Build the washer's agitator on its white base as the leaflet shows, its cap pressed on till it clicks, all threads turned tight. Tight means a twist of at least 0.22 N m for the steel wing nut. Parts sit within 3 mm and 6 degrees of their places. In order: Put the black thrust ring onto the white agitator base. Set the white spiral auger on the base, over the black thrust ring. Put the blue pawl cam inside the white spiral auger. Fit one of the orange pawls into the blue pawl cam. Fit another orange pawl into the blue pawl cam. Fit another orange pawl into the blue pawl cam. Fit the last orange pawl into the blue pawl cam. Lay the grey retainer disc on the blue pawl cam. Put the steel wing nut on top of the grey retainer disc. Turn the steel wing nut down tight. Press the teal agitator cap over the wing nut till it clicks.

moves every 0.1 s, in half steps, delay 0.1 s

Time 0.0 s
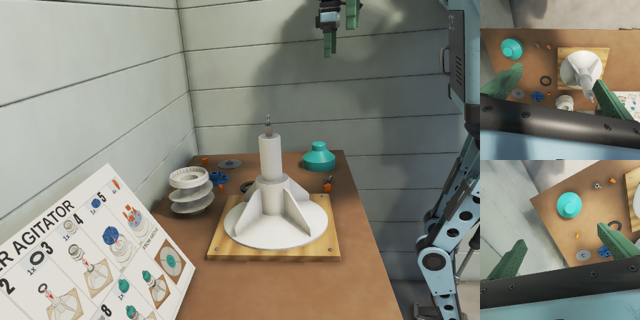C520 R571531557499600500464500407110e631437585 L567509483499600500464500407110e595444411

hold
B501501501
B503504503
B507509507
B510513510
B514518514
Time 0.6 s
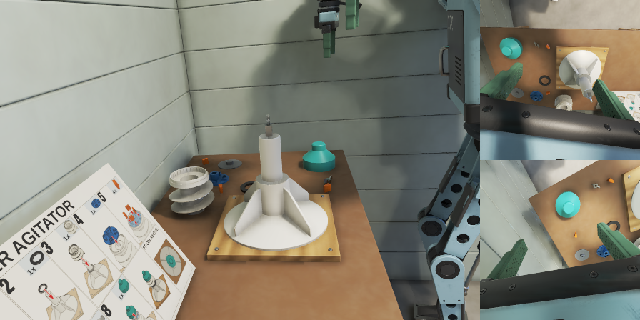C520 R569531556499600500465500406110e629437584 L566508481499600500465499406110e595444409

B517522517
B519525519
B521528522
B524531524
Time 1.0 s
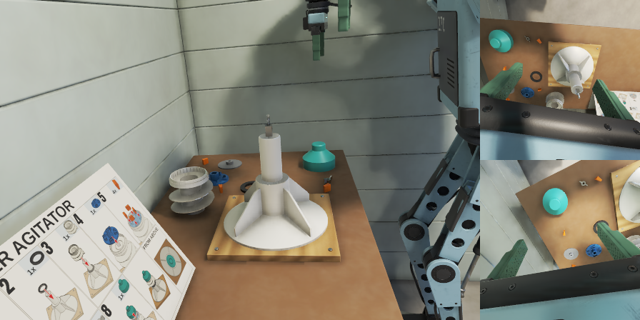C520 R558531544499600500469500405110e616437576 L558509470499600500470500405110e590444400

B526534526
B527536528
B528537529
B528538529
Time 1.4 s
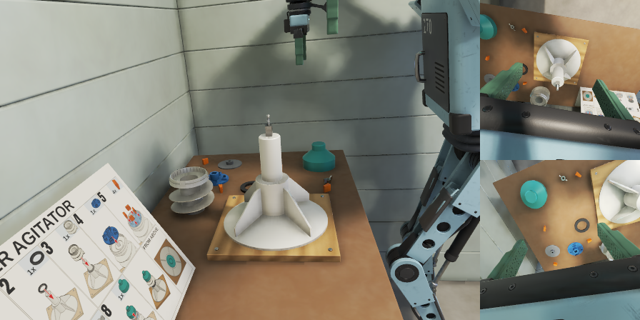C520 R540531526499600500477500403110e596437561 L546509451499600500477500403110e584444384

B528539530
B529539530
B529538530
B528537529
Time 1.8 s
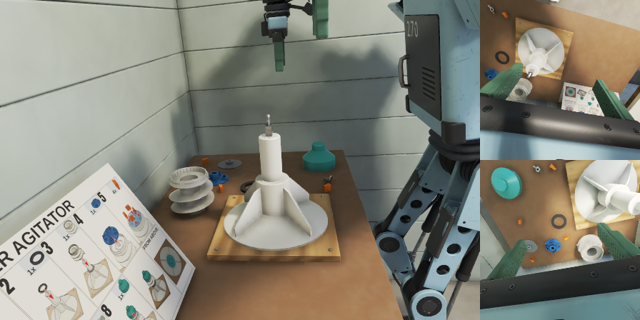C520 R522531502499600500486500401110e574437543 L535509428499600500486500401110e579444365

B526535527
B525533526
B523531524
B521528522
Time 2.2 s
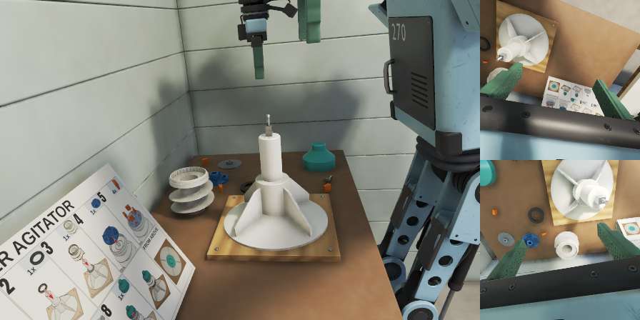C520 R507531479499600500494500400110e556437524 L527509407499600500494500400110e575444347

B519525519
B516521516
B513517513
B510513510
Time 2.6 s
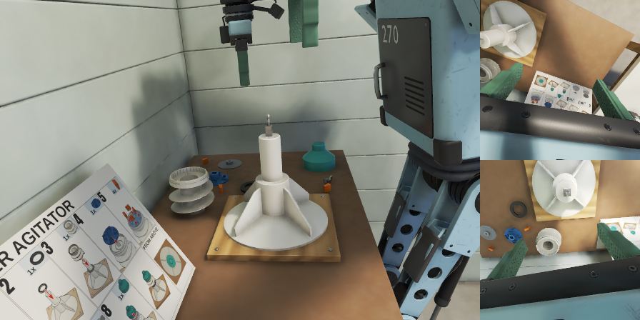C520 R498531462499600500500500400110e544437510 L521509391500600500500500400110e574444334

B507508507
hold
hold
hold
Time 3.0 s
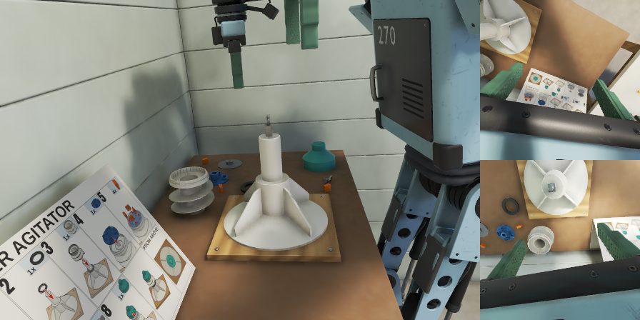C520 R495531455499600500502500400110e540437504 L520509385500600500503500400110e573444330

hold
hold
hold
hold
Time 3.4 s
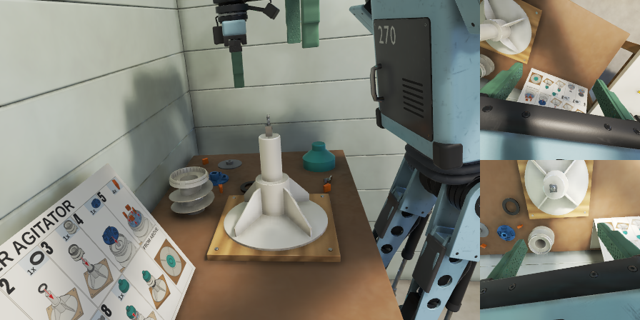C520 R495531456499600500502500400110e540437505 L520509386499600500503500400110e573444330

hold
hold
R500512500501500498500e480518516 L498510499501500498500
R500532500500500496500e450546543 L496528500500500496500e488506505
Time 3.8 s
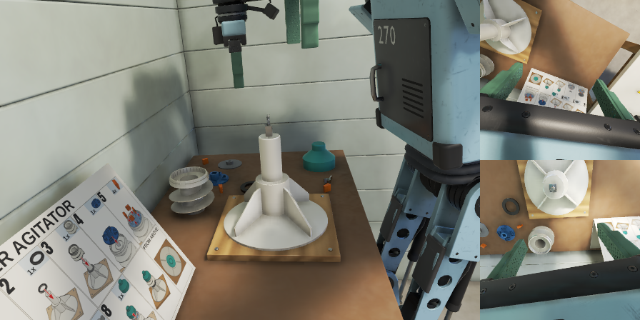C520 R495531456499600500502500400110e540437505 L520509386499600500503500400110e573444330

R497550501500500496500e428572559 L494546499e484516505
R499556502499500497500e427586561 L496554503499500497500e486532497
R498548499e438588555 L501550503e492538494
R503546499e447588544 L504548500e495542493
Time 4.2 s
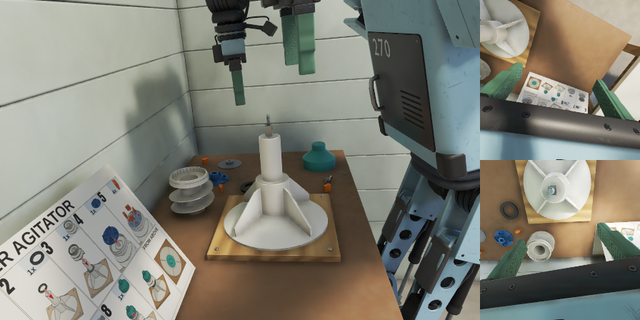C520 R495541456502600500502500400110e527451516 L519518386502600499502499400110e570448331

R503538499e458582536 L503540499e499542493
R501534498e463580530 L503536499e503542495
R500538500501500503500e463588530 L502538501501500503500e505542496
R500534500e467588528 L502534501e506540497
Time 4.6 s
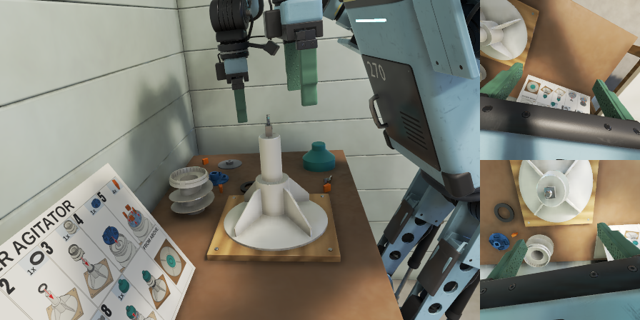C520 R495551456502600500502500400110e517470524 L520528385502600500502499400110e569457329

R502526501e468590526 L503528499e507536499
R500516500499498502500e473588522 L503518499499500502500e511532501
R500506500e480568516 Le512514504
R500498500501500503500e489534503 L500498500
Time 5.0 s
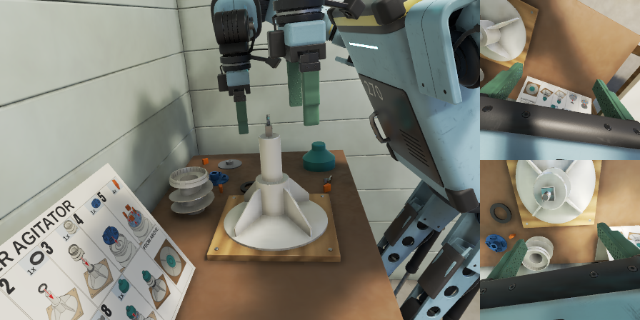C520 R495557456500600500502500400110e510489530 L520534385500600500502500400110e571465329

Re498504499
L500504500
L500504500500500500500
E498500
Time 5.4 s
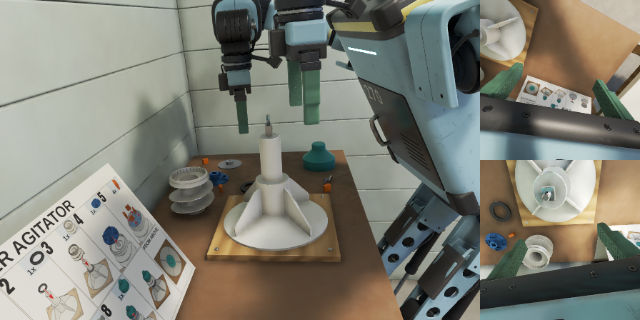C520 R495556456499600500502500400110e509493531 L520534385500600500502500400110e572465329

E481502
L500502500 E452505
E420508
E400510
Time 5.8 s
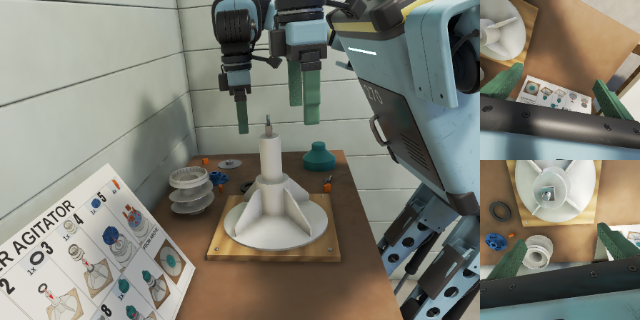C520 R495556456499600500502500400110e509493531 L520534385499600500502500400110e572465329

E401510
E423508
hold
hold
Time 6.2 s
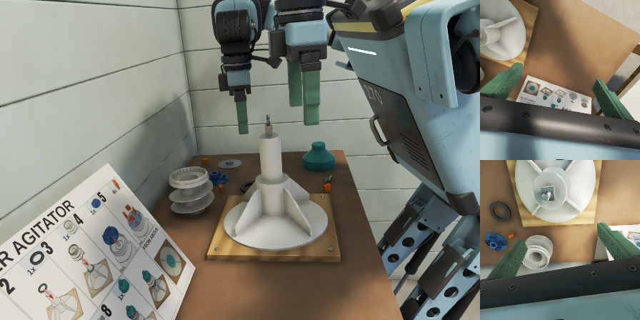C520 R495556456499600500502500400110e509493531 L520534385499600500502500400110e572465329

hold
hold
hold
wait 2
R501510510500508494500
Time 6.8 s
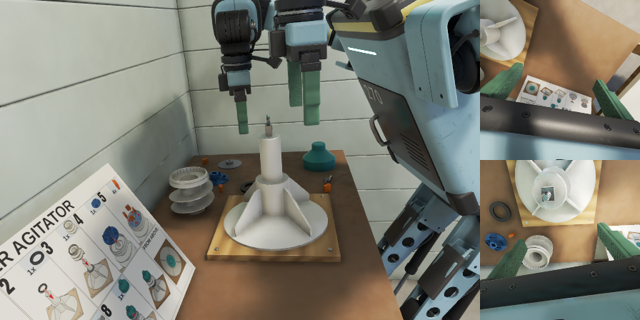C520 R495557456499600500502500400110e509493531 L520534385499600500502500400110e572465329

R503522524499516490500
R504534538499524486500
R504540546499528482500
R505544550497532480500
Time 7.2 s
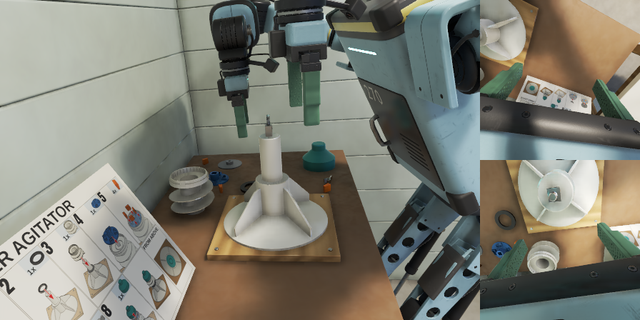C520 R496561460505600499491500400110e509496535 L520534385499600500502500400110e572465329

R505546552497534480500
R505546552495532480500
R505544550495532480500
R504542548493534482500
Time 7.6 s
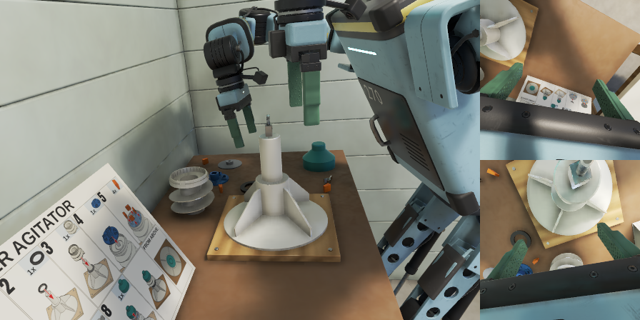C520 R497571472519598493468500405110e511504547 L520534385499600500502500400110e572465329

R504544548491534482492
R503544550491532482500e527532559
R503542550489532483500e531530556
R502542548487534483500
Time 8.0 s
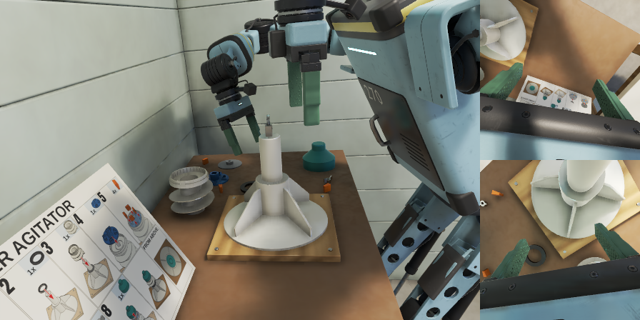C520 R498580482529594481445500416102e516512560 L520534385499600500502500400110e572466329

R500542546487534485500
R500542546487532487500
R500542546485532487500
R498542546485532487500
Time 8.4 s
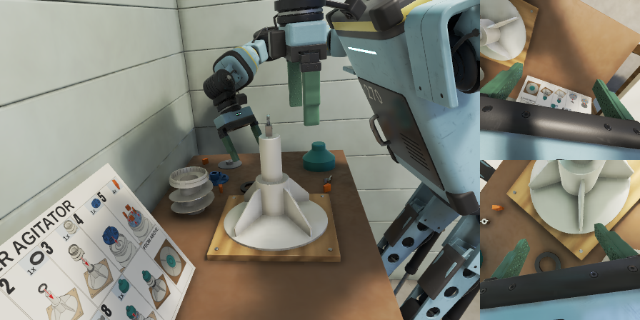C520 R499589492532587464426500433102e524520572 L520534385499600500502500400110e572465329

R496542548485532489500
R498542546483534489500
R498544546482534491500
R496544546482534493500
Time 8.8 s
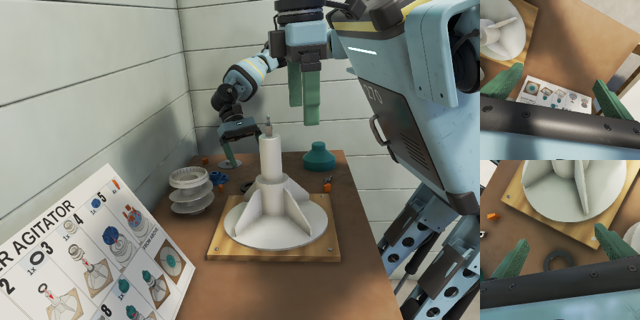C520 R499598503529579446412500453102e535527581 L520534385499600500502500400110e572465329

R496546544482532493500
R494548540482532493500
R494550536482532495500e533522516
R495542524486526497500
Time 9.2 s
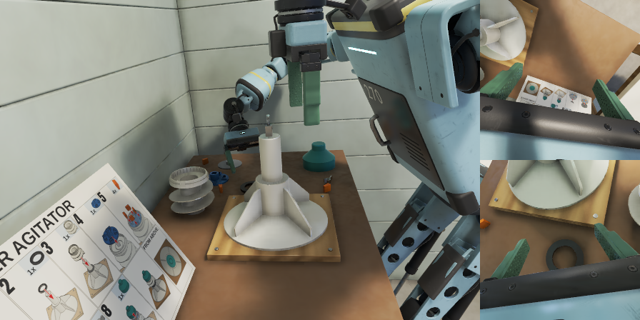C520 R498608512517569430403500476102e545534587 L520534385499600500502500400110e572465329

R497532512490518499500
R498518504494510498500
hold
hold
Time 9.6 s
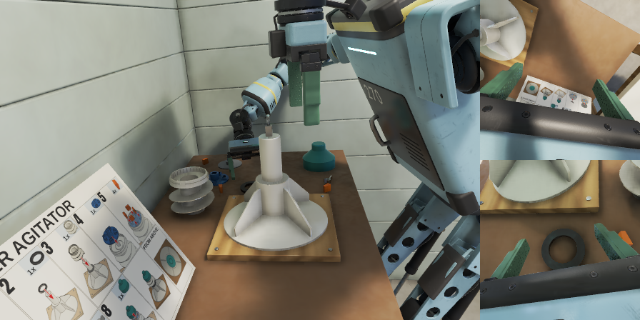C520 R497615516508562422400500490102e549537588 L520534385499600500502500400110e572465329

hold
hold
R502512500
R506524498
R506534498
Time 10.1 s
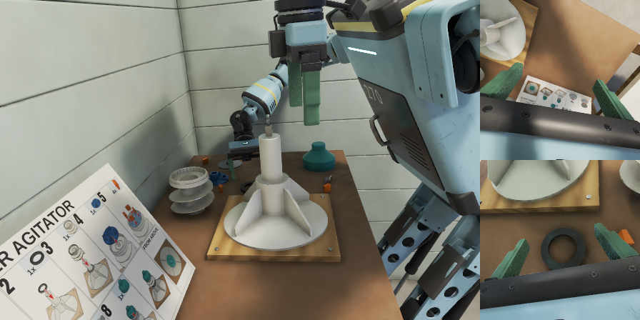C520 R498617516508562422400500490102e548538588 L520534385499600500502500400110e572465329

R502534500
R500530500
R500522500
R500512500
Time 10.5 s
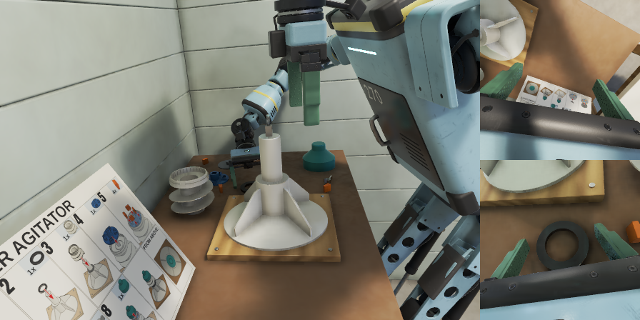C520 R498624515508562422400500490102e547541586 L520534385499600500502500400110e572465329

R500504500
hold
R500500500500502500460
R500500500500500500460
R500500500500500500460
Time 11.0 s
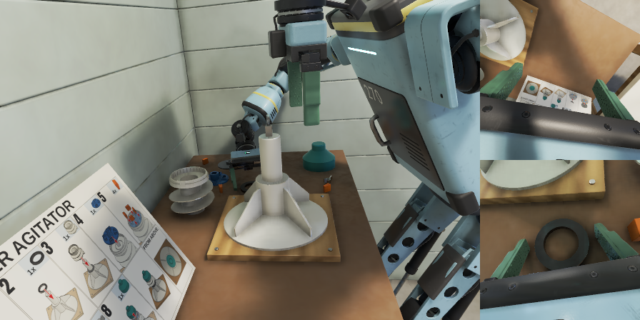C520 R498625515507562422400500491098e547542586 L520534385499600500502500400110e572465329

R500500500500500500460
R500500500500500500490
R502500500500500500490
R500500500500500500490
hold
R500500500
hold
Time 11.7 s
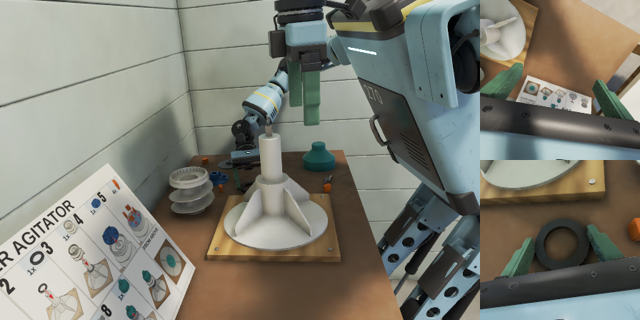C520 R498625515508562422400500491081e547542586 L520534385499600500502500400110e572465329

hold
R500478500
R500454498
R501426488
R507406476e515452519
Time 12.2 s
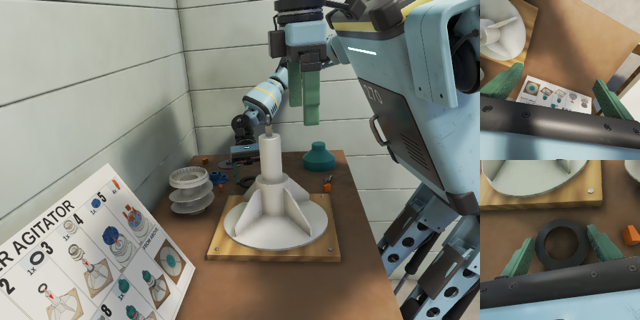C520 R498618515507563422400500491081e548540587 L520534385499600500502500400110e572465329

R508398468e513450517
R508400464
R510402459500498500500
R510400455
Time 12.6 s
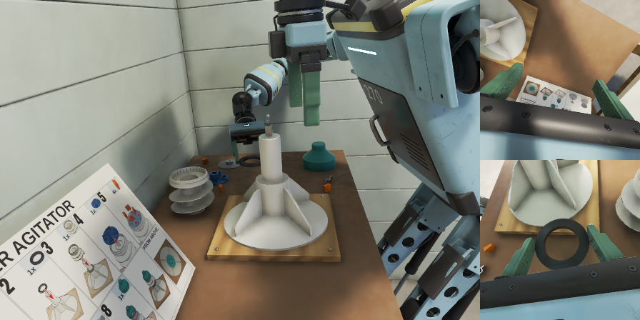C520 R500597508507563422400500491081e551530591 L520534385499600499502500400110e571465329

R512402451
R511404449
R511406445e486470495
R513408441e477466489
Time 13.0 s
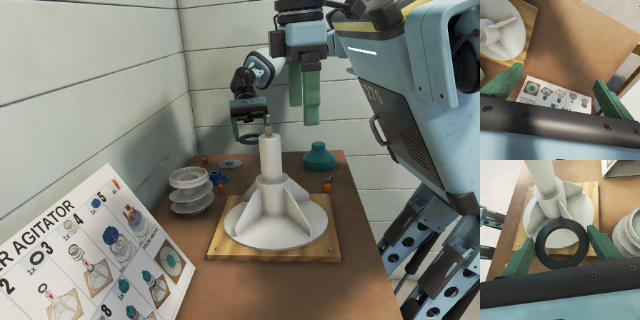C520 R502576497507563423400500490081e552524592 L520534385499600500502500400110e572465329

R515412439
R515414437
R515418431
R516422427
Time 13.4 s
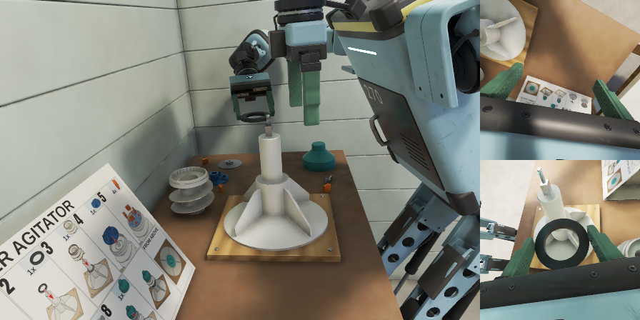C520 R505557484507563423400500490081e546517589 L520534385499600499502500400110e572465329

R518430421e450456461
R520438415500498500500e443452449
R520460413e441458445
R518484419e449466445
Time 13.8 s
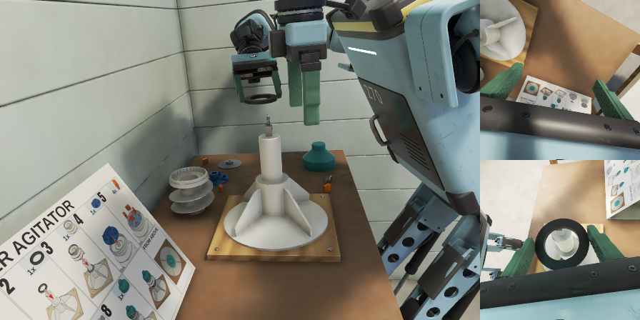C520 R508542466508563423401500490081e535508581 L520534385499600499502499400110e572465329

R515512443e464482458
R508526470498500500500
R503522490
hold
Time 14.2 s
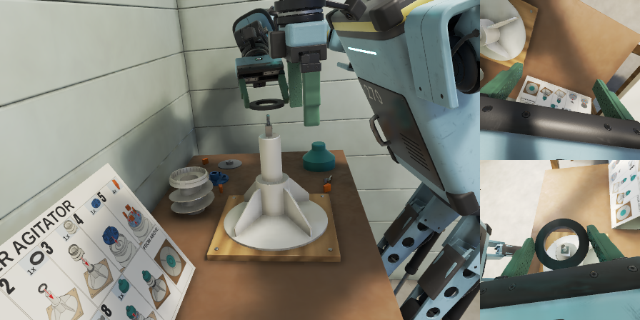C520 R510545455508563423401500489081e526504572 L520534385499600499502499400110e571465329

hold
hold
R500518498
R500536498
R502548498
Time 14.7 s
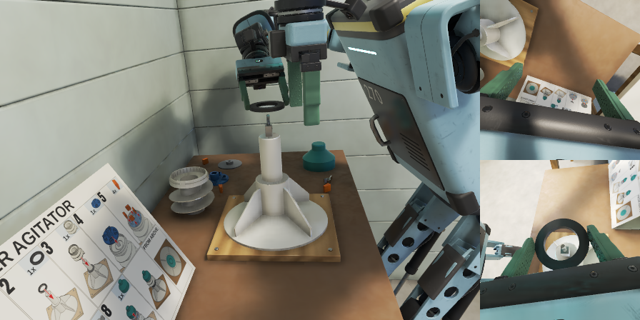C520 R510547455508563423401500489081e526505571 L520534385499600500502500400110e572465329

R500552500
R500552500
R500550500
R500542500e494512494
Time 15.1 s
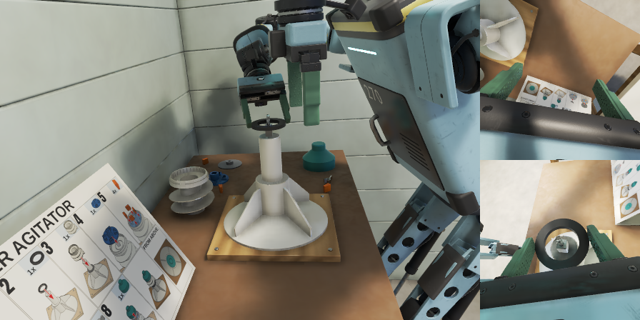C520 R511557455508563422401500489081e524510571 L520534385499600500502500400110e572465329

R500538500
R500548500
R500564500
R500574500
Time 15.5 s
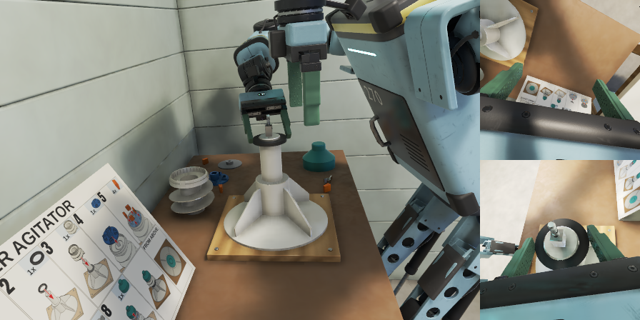C520 R511567454508563423401500489081e523514570 L520534385499600500502500400110e572466329

R500576500498502500500
R500570500e493532490
R500560500
R500544500
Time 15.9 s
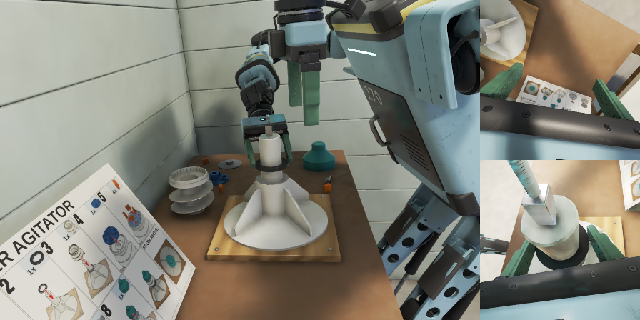C520 R511583454508562422401500490081e521522568 L520534385499600500502500400110e572466329

R500530500
R500514500
hold
hold
